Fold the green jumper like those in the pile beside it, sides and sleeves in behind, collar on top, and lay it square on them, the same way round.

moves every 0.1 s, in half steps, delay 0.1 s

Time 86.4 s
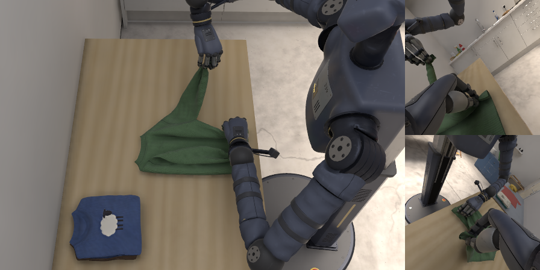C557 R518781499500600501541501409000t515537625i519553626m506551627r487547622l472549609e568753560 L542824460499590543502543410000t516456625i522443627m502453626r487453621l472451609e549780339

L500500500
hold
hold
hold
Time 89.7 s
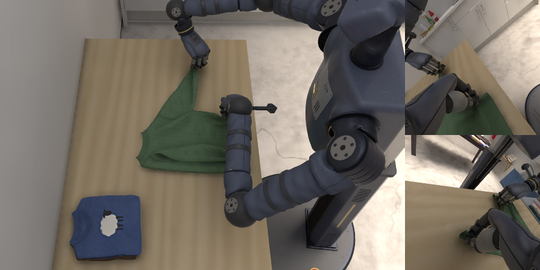C557 R509824537500600500572500430000t515537625i519553626m506551627r487547622l472549609e564761554 L540824475500600497503497400000t516456625i522443627m502453626r487453621l472451609e536782373

L501502502
hold
hold
hold
Rt503529487l500501500
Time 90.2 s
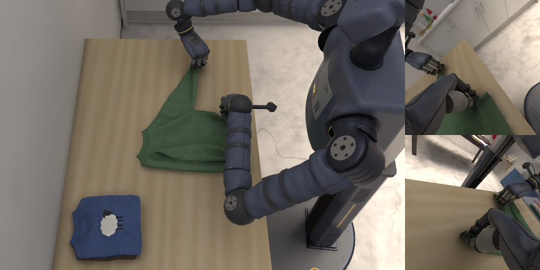C557 R509824538500600501572500430000t515537625i519553626m506551627r487547622l472549609e564761554 L541824475500600496503496400000t516456625i522443627m502453626r487453621l472451609e536782374

Rt502519492i501491496m499497497r500506500l499506501
Rt500500498i501507500m499510499r499516501l498516501
Rt500486499i502517500m499517499r499522500l500523500
Rt500482500i501515500m499515499r500518500l501517499
Ri501514499m499513499r501510499
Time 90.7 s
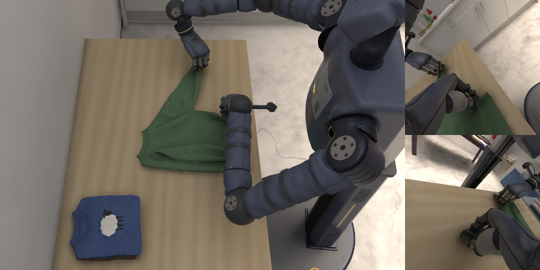C557 R509824538500600501572500430023t515528624i521567626m504565626r486568622l471570610e564761554 L541824475500600496503496400000t516456625i522443627m502453626r487453621l472451609e536782374

Rt500493500i500506499r501505499l501505499
Rt500499500i500502500
Rm500501500
hold
hold
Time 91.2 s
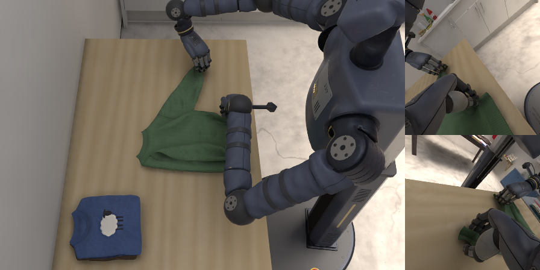C557 R509824538500600501572500430036t515522624i521572626m504572625r487573621l472575609e564761554 L541824475500600496503496400000t516456625i522443627m502453626r487453621l472451609e536782374

hold
R500498500
hold
R500496500
hold
R500496500
hold
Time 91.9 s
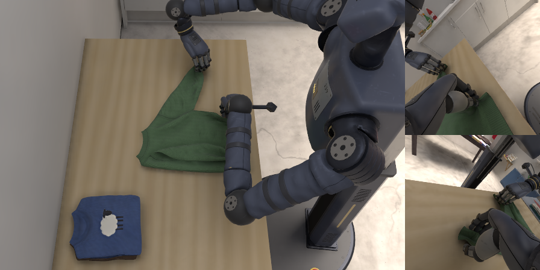C557 R509824538500600501572500430036t515522624i521572626m504572625r487573621l472575609e564760554 L541824475500600496503496400000t516456625i522443627m502453626r487453621l472451609e536782374

R500496500
R500490500500502500500
R499480498500506500500
R496470491500508500500
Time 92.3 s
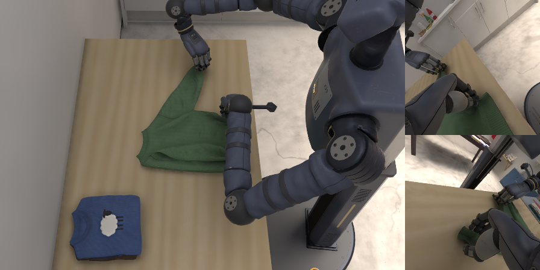C557 R509821538500600501570501429036t515522624i521572626m504572625r487573621l472575609e564760555 L540824475500600496503496400000t516456625i522443627m502453626r487453621l472451609e536782374

R492464481498512501500
R486470471497518499500
R482482462499522498500
R478490452500522500500e491502494
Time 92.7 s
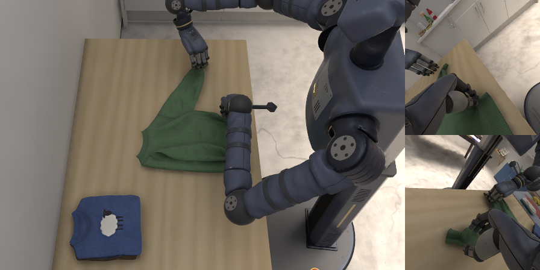C557 R506815532500600500561500421036t515522624i521572626m504572625r487573621l472575609e564759555 L541824475500600496503496400000t516456625i522443627m502453626r487453621l472451609e536782374

R475496444500520500500e486502490
R474496443500516500500e482508483
R473494444500514500500
R474496443500514500500
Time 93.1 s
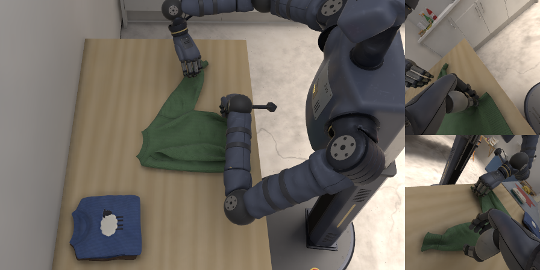C557 R500814519501600500550500413036t515522624i521572626m504572625r487573621l472575609e561761551 L541824475500600496503496400000t516456625i522443627m502453626r487453621l472451609e536782374

R474496443499514503500
R475496444499516503500
R475498444500516500500
R475500444500518500500
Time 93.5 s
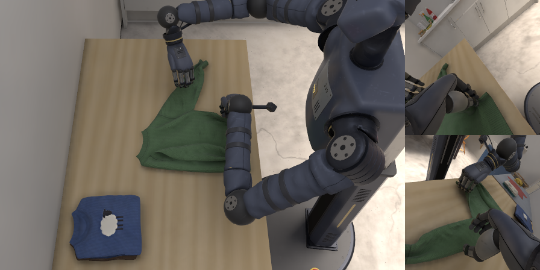C557 R495813507500600500539500408036t515522624i521572626m504572625r487573621l472575609e557763547 L541824475500600496503496400000t516456625i522443627m502453626r487453621l472451609e536782374

R474502443500518500500
R475506444500518500500
R475514447500516500500
R477526451498516501500
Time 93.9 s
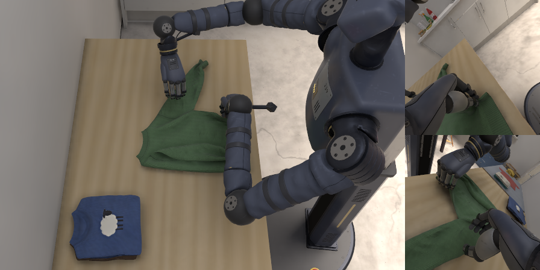C557 R489815495501600500527500404036t515522624i521572626m504572625r487573621l472575609e553766541 L541824475500600496503496400000t516456625i522443627m502453626r487453621l472451609e536782374

R479532454498516501500
R485536462501514502500
R487534470501512502500e495510484
R492528481500510500500
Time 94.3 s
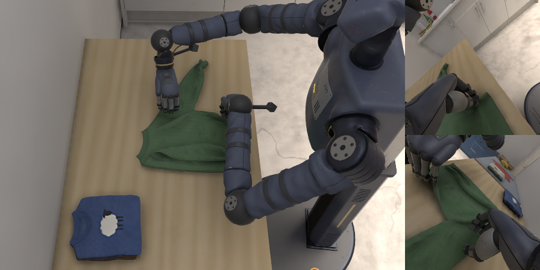C557 R485823486500600500516500401036t515522624i521572626m504572625r487573621l472575609e551769536 L541824475500600496503496400000t516456625i522443627m502453626r487453621l472451609e536782374

R495520489500508500500
R498512494
hold
hold
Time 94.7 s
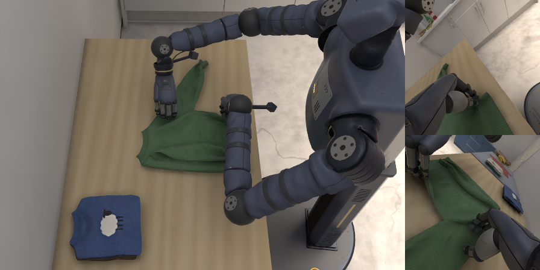C557 R485825485500600500512500401036t515522624i521572626m504572625r487573621l472575609e551770535 L541824475500600496503496400000t516456625i522443627m502453626r487453621l472451609e536782374

hold
R500500500
R500504500
hold
R500502500
R500502500
